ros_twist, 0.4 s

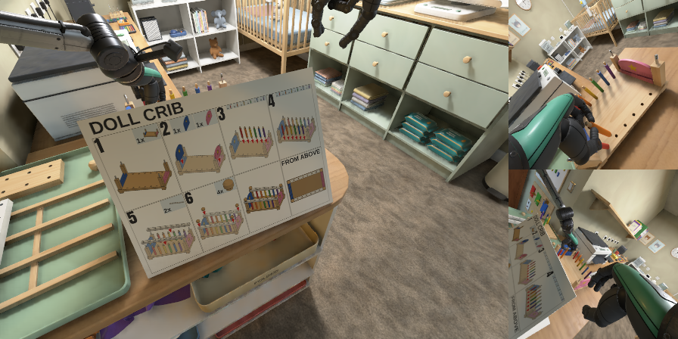R 656 -24 324, 8 29 -95, 26 92 30, 34, tips 15 22 124, 24 71 125, 6 71 125, -10 40 66, -21 39 60. L 627 353 150, 2 0 -100, -95 -30 -2, 3, tips 17 -34 106, 18 -58 108, 7 -45 63, -10 -43 56, -22 -42 51. Base. Head 11 34. Camera 170 17 457, 69 16 -71, 19 -98 -4

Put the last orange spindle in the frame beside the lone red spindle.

right_twist: {linear: {x: 0.000, y: 0.000, z: 0.000}, angular: {x: 0.00, y: 0.00, z: 0.00}}
right_gripper: {position: 0.034}
right_thumb: {thumb_x: 0.000, thumb_y: 0.000, thumb_z: 0.000}
right_index: {index_x: 0.000, index_y: 0.000, index_z: 0.000}
right_middle: {middle_x: 0.000, middle_y: 0.000, middle_z: 0.000}
right_ring: {ring_x: 0.000, ring_y: 0.000, ring_z: 0.000}
right_little: {little_x: 0.000, little_y: 0.000, little_z: 0.000}
left_twist: {linear: {x: 0.000, y: 0.000, z: -0.044}, angular: {x: 0.00, y: 0.01, z: 0.00}}
left_gripper: {position: 0.000}
left_thumb: {thumb_x: 0.001, thumb_y: 0.008, thumb_z: 0.001}
left_index: {index_x: -0.001, index_y: -0.005, index_z: 0.002}
left_middle: {middle_x: 0.000, middle_y: 0.002, middle_z: 0.005}
left_ring: {ring_x: 0.001, ring_y: 0.001, ring_z: 0.005}
left_little: {little_x: 0.000, little_y: 0.001, little_z: 0.004}
cmd_vel: {linear: {x: 0.000, y: 0.000}, angular: {z: 0.000}}
head: {pan: 0.00, tilt: 0.00}
